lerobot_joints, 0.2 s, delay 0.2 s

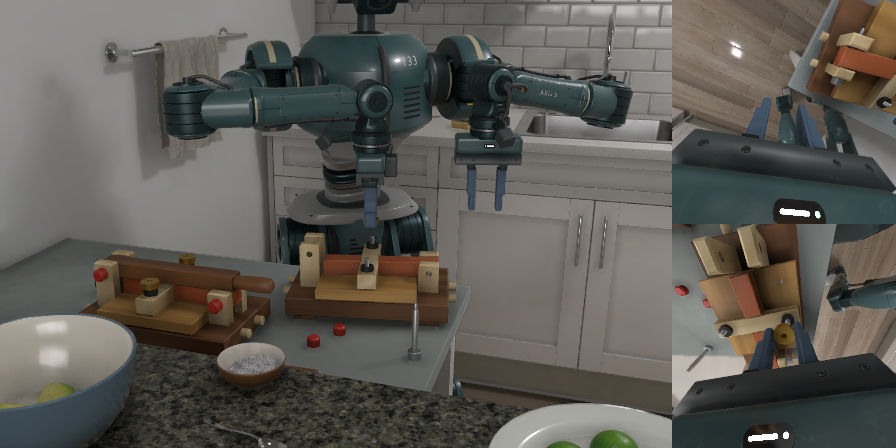R joints 91 35 -88 123 -89 92 -163, 350 -95 144, 0 0 -100, -94 35 -1, 27. L joints 84 33 -76 112 89 -102 -124, 399 100 168, 0 0 -100, -37 -93 0, 35. Torso joints 404. Base. Camera 1537 -494 543, -91 26 -31, 27 96 -1
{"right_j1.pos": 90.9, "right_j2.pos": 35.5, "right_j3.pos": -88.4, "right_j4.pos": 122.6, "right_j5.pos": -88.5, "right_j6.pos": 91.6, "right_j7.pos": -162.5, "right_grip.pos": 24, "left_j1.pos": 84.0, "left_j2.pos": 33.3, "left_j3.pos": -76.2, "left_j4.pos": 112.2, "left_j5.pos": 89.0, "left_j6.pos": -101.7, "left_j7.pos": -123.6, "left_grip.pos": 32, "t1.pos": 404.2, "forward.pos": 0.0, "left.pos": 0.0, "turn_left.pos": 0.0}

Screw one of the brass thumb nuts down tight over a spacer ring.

{"right_j1.pos": 89.5, "right_j2.pos": 34.9, "right_j3.pos": -89.4, "right_j4.pos": 123.1, "right_j5.pos": -90.3, "right_j6.pos": 90.6, "right_j7.pos": -161.2, "right_grip.pos": 0, "left_j1.pos": 84.0, "left_j2.pos": 33.3, "left_j3.pos": -76.2, "left_j4.pos": 112.2, "left_j5.pos": 89.0, "left_j6.pos": -101.7, "left_j7.pos": -123.6, "left_grip.pos": 32, "t1.pos": 404.2, "forward.pos": 0.1, "left.pos": 0.1, "turn_left.pos": 0.0}
